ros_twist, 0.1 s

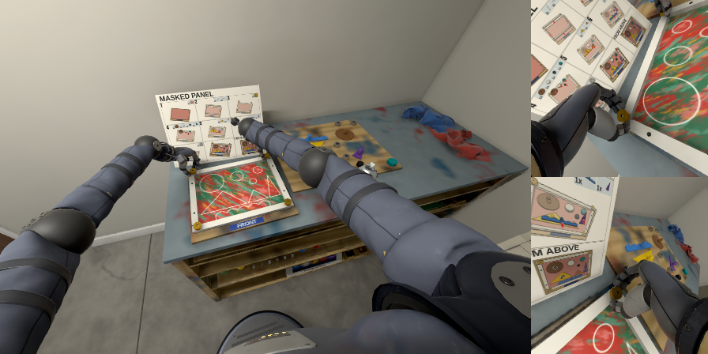R 732 -213 919, 0 0 -100, 48 -87 0, 27, tips 14 26 124, 24 67 125, 6 68 125, -10 43 56, -22 41 51. L 732 109 919, 0 0 -100, -76 65 0, 27, tips 17 -26 124, 24 -68 125, 5 -67 125, -10 -43 56, -22 -42 51. Base. Head -17 49. Camera 125 -21 1499, 63 -19 -75, -29 -96 0

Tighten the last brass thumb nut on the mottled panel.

right_twist: {linear: {x: 0.000, y: -0.001, z: -0.003}, angular: {x: -0.02, y: 0.00, z: 1.17}}
right_gripper: {position: 0.034}
right_thumb: {thumb_x: 0.000, thumb_y: 0.000, thumb_z: 0.000}
right_index: {index_x: 0.000, index_y: 0.000, index_z: 0.000}
right_middle: {middle_x: 0.000, middle_y: 0.000, middle_z: 0.000}
right_ring: {ring_x: 0.000, ring_y: -0.006, ring_z: 0.012}
right_little: {little_x: 0.000, little_y: -0.001, little_z: 0.016}
left_twist: {linear: {x: 0.002, y: 0.002, z: -0.004}, angular: {x: 0.00, y: 0.01, z: 1.14}}
left_gripper: {position: 0.033}
left_thumb: {thumb_x: 0.000, thumb_y: 0.000, thumb_z: 0.000}
left_index: {index_x: 0.000, index_y: 0.000, index_z: 0.000}
left_middle: {middle_x: 0.000, middle_y: 0.000, middle_z: 0.000}
left_ring: {ring_x: 0.000, ring_y: -0.007, ring_z: 0.017}
left_little: {little_x: 0.000, little_y: 0.001, little_z: 0.016}
cmd_vel: {linear: {x: 0.000, y: 0.000}, angular: {z: 0.00}}
head: {pan: 0.00, tilt: 0.00}
